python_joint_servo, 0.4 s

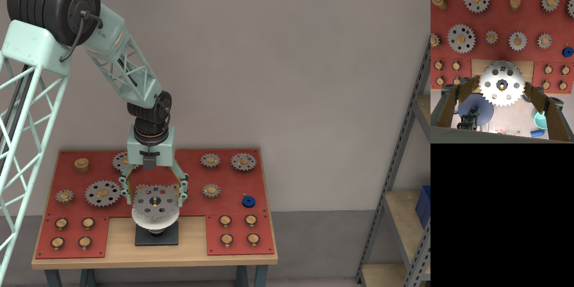R joints 29 36 115 0 30 -24, 628 -338 151, 0 0 -100, -10 -100 0, 132. Torso joints 156. Base. Camera -513 -428 1343, 76 -5 -65, -4 -100 3
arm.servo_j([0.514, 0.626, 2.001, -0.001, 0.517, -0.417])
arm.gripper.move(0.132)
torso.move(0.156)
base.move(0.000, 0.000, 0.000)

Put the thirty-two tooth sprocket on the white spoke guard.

arm.servo_j([0.514, 0.633, 2.001, -0.001, 0.510, -0.416])
arm.gripper.move(0.122)
